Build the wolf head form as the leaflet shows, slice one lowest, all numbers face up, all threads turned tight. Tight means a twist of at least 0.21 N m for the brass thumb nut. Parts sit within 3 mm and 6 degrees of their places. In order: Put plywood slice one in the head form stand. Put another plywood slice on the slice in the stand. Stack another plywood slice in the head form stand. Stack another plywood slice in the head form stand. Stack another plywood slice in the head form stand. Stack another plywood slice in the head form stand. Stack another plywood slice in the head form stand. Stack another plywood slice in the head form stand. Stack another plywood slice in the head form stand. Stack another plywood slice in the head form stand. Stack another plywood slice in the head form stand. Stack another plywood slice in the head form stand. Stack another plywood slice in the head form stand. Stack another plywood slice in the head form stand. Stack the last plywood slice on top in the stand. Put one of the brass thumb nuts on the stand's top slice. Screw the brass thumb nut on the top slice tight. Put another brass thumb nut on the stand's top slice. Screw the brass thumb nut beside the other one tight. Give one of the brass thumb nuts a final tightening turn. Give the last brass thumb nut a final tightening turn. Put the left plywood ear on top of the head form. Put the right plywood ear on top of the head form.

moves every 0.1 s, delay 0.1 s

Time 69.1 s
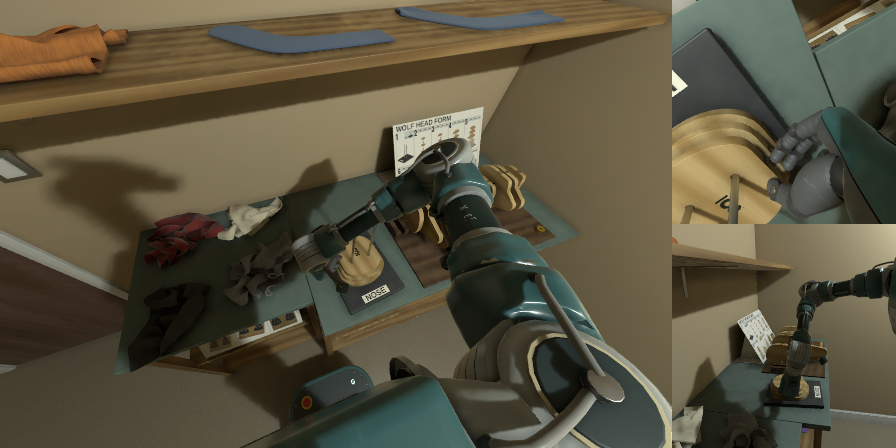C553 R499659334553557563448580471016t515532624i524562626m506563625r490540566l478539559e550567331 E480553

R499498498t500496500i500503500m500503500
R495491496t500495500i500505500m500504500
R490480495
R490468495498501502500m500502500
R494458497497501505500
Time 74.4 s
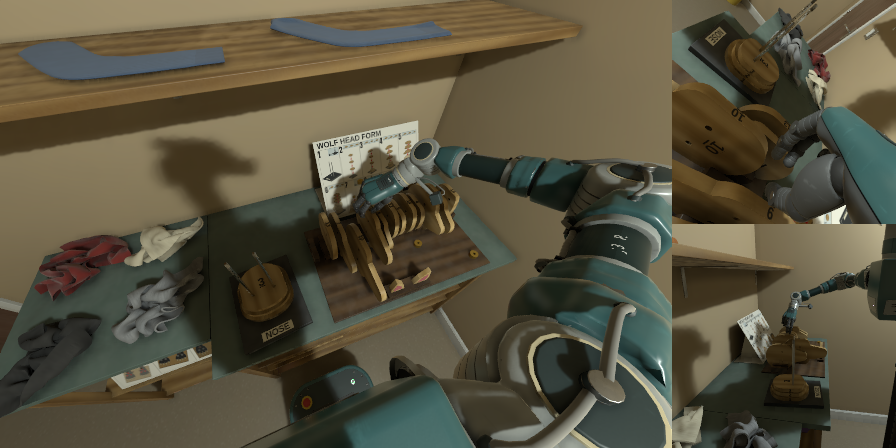C553 R523629360481597515407487466023t515528624i524566626m506566625r490540567l478539559e600557304 E480553

B500456500
B500459500
B500461500
B500464501
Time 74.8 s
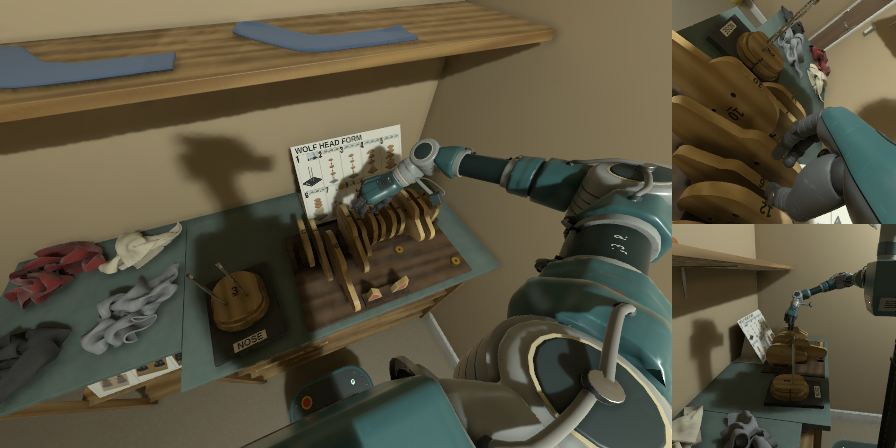C553 R523629360481597515407487466023t515528624i524566626m506566625r490540567l478539559e600557304 E480553

B500467500
B500471500
B500475500
B500479500
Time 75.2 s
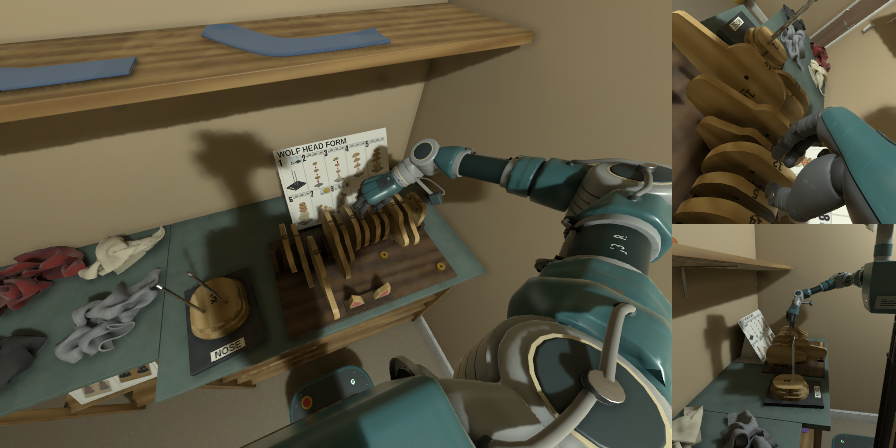C553 R523629360481597515407487466023t515528624i524566626m506566625r490540567l478539559e601557304 E480553

B500483500
B500488500
B500492500
hold
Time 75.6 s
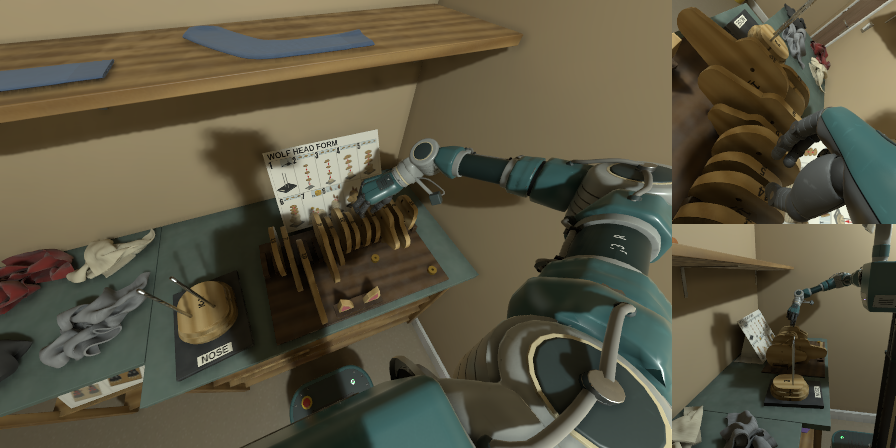C553 R523629360481597515407487466023t515528624i524566626m506566625r490540567l478539559e599557303 E480553

hold
hold
R498506498
R497513497500500501500
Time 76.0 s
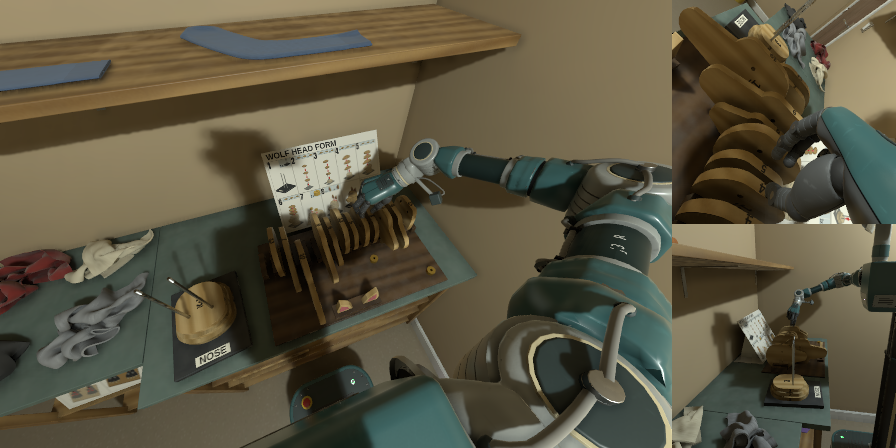C553 R523628360481597515407487466023t515528624i524566626m506566625r490540567l478539559e600557304 E480553

R498517497
R499517498
R499517499
R499517499
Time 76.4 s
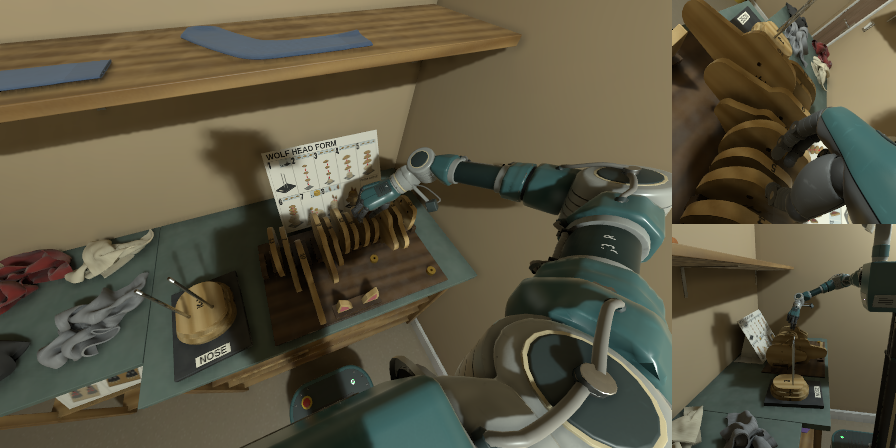C553 R522635360480597515407486466023t515528624i524566626m506566625r490540567l478539559e599560305 E480553

R499517498
R499515498t500502500i500496500m500497500
R500509499t500504500i500494500m500495500
R500504499t500504500i500494500m500495500
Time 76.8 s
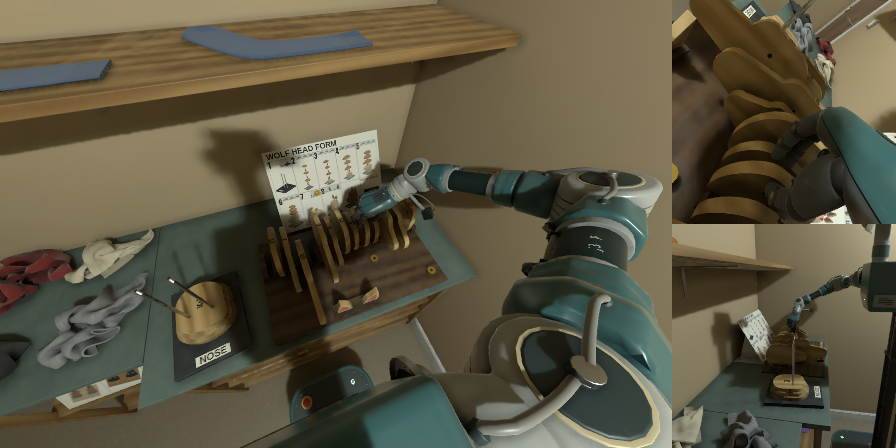C553 R522642360480597515407486466022t515528624i524565626m506566625r490540567l478539559e597563306 E480553

R500501499t500504500i500494500m500495500
Rt500504500i500494500m500495500
Rt500499500i499499499m500495500
Rt501507498i499496498m500498498r500500499
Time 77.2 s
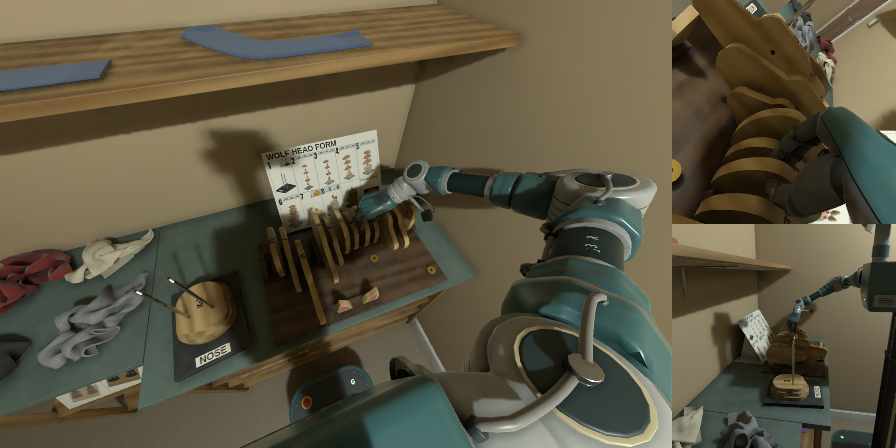C553 R523644360480597515407486466013t515531625i525559626m506560626r490540567l478539559e597563306 E480553

Rt501516495i498493497m500495497r500500497l501500498
Rt502522493i498490497m499493496
Rt502520493r500500497l501500497
R500495498i498489496m499491496r500500497
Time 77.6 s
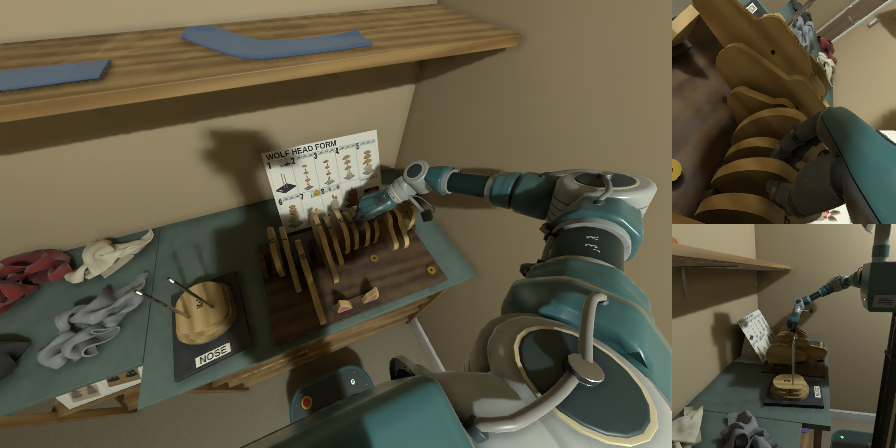C553 R523644360480597515407486466011t515533624i524558625m506559625r490540564l479540558e597563306 E480553

R501491496m500491496r500500497l501500498
R503492489r500500497l500500498
R505496483
R506499480r500500497l500500498
